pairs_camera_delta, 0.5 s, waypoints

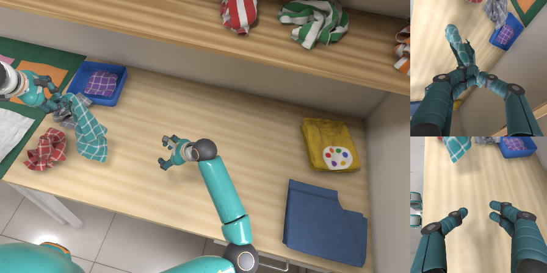R -139 57 996, -59 7 81, 38 -85 35, 39, tips 0 -29 146, 12 27 147, -12 27 147. L -415 -110 810, 13 8 99, -27 -96 11, 0, tips 0 7 142, 12 -9 144, -12 -9 145. Base. Camera 1842, 6 -53 -84

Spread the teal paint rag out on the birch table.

R: position x=-15 y=-11 z=-5 rotation rx=+3.0 ry=-3.6 rz=+7.3 grip=+1 thumb thumb_x=+0 thumb_y=+0 thumb_z=+0 index index_x=+0 index_y=-1 index_z=+0 middle middle_x=+0 middle_y=+0 middle_z=+0 | L: position x=+1 y=-12 z=+6 rotation rx=-7.8 ry=+1.1 rz=-13.5 thumb thumb_x=+0 thumb_y=-21 thumb_z=-13 index index_x=+0 index_y=+18 index_z=-9 middle middle_x=+0 middle_y=+19 middle_z=-9 | base forward=+0 left=+0 turn_left=+0.0
